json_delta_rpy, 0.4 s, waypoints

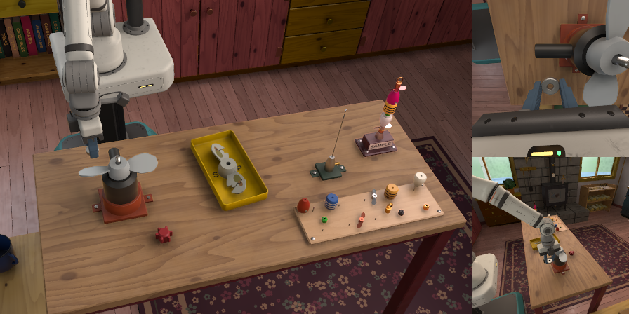R 513 -121 138, 1 0 -100, 100 1 1, 30. Camera 1519 -212 1176, -61 30 -73, 36 93 7

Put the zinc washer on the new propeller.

{"arm": {"position": {"x": 63.2, "y": 34.4, "z": 68.2}, "rotation": {"roll": 0.2, "pitch": 0.0, "yaw": 0.0}, "grip": 0.00}}
